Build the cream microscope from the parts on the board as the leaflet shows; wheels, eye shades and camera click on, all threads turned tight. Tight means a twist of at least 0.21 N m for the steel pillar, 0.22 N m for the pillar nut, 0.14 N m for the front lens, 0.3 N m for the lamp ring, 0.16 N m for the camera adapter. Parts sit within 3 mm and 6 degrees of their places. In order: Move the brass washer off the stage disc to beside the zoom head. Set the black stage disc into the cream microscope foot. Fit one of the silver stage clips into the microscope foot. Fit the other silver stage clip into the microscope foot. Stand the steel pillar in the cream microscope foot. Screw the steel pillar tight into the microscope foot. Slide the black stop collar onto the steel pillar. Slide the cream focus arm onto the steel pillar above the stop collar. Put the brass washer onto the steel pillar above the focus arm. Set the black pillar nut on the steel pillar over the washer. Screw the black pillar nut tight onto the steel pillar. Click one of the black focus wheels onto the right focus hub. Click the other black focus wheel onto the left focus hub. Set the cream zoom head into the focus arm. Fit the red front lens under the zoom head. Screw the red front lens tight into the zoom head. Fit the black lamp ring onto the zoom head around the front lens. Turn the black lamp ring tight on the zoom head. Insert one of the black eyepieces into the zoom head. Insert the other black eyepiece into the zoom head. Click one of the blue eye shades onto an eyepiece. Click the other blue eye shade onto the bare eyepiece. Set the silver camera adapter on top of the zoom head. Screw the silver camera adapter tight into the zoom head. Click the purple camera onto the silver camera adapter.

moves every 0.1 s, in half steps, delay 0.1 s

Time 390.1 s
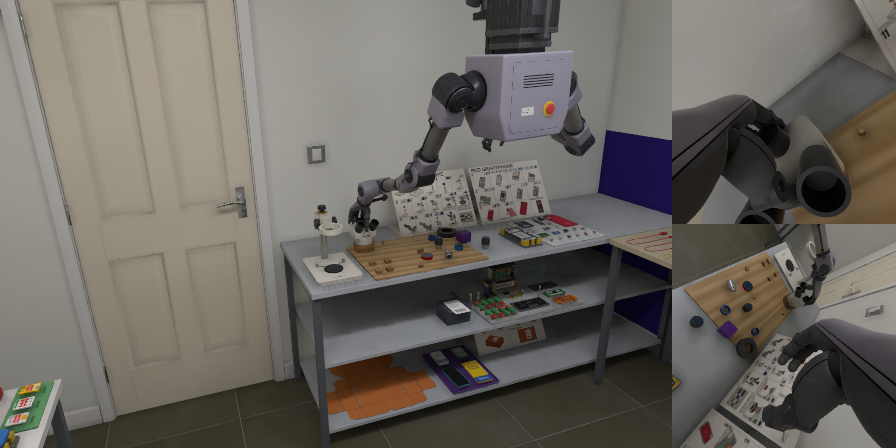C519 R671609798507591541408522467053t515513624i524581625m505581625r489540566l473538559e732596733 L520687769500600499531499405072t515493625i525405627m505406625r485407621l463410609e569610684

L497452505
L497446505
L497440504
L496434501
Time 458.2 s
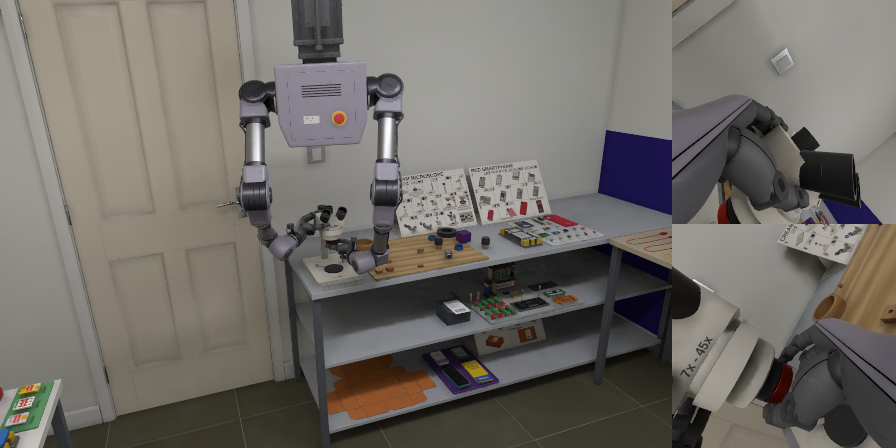C519 R486685711414499551550514585030t515515625i523578626m505543574r489540566l473538559e534612638 L478657710595489529531518407074t515495625i525403626m505409626r488457556l472460551e430606625

R501498506500468500500t502526494i498472492m500500497r500500497 Li502512502m498525496
R502498509500446500500m500500497l500500497 Li502512502m498525496
R503498515502424500500t502522495i498475493m500500497r500500497 Li502512502m498525496
R502498519502410500500t502517497i498479495m500500497r500500497l500500498 Li502512502m498525496
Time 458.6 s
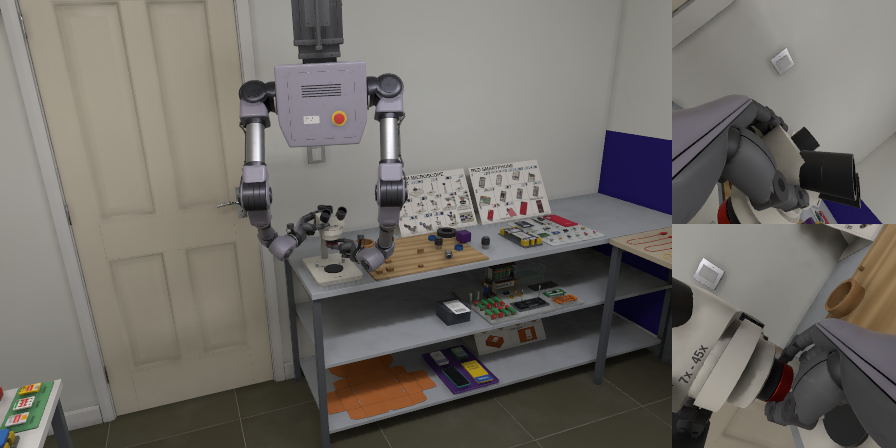C519 R486684711403499523522514596026t514519624i523576626m505543571r489540563l473538557e541614642 L478657710595489529531518407074t515495625i525403626m505409626r488457556l472460551e430606625

R500500520502402498500t502513498i498482497m500500497l500500498 Li502512502m498525496
R496500520502398498500t502511499i499486498m500500497r500500497l500500498 Li502512502m498525496
R492500519502398498500t502508499i499489498m500500497l500501498 Li502512502m498525496
R489500516502404498500t501507499i499491499m500500497r500501497l500501498 Li502512502m498525496
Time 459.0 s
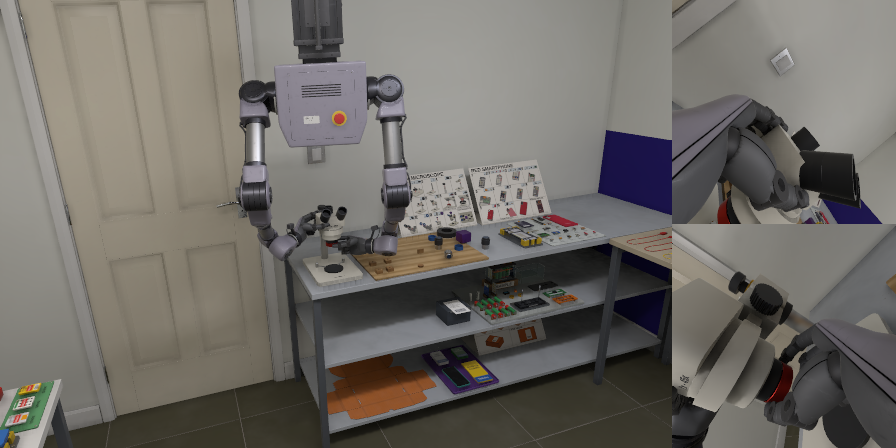C519 R486684713412499452453513587028t515517625i523575626m505543568r489540559l473538554e542622668 L478657710595489530531518407074t515495625i525403626m505409626r488457556l472460551e430606625

R490500510500426498500t501505499i500493499 Li502512502m498525496
R495498505500458498500t500505499i499494499m500501499r500501500l500501499 Li502512502m498525496
R498498502502474500500i500495499m500501501l500500501 Li502512502m498524496
R496500501502476500500t501507499i500492499r500500502 Li502512502m498525496
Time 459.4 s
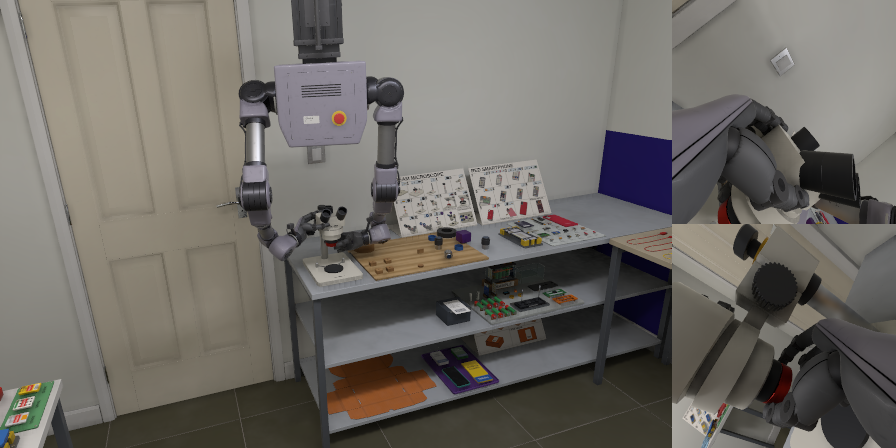C519 R486684713442500418419514557029t515516624i523576626m505544565r488541557l472539553e536622689 L478657710595489530531518407074t515495625i525403626m505409626r488457556l472460551e430606625

R495500503502478500500t501511499i499488498m500501500r500501500l500501500 Li502512502m498525496
R495500503500480500500t501513498i499485497m500500498r500501499l500501498 Li502512502m498525496
R498500502500486500500r500501498 Li502512502m498525496
Rt501512498i499487497m500500498 Li502512502m498525496
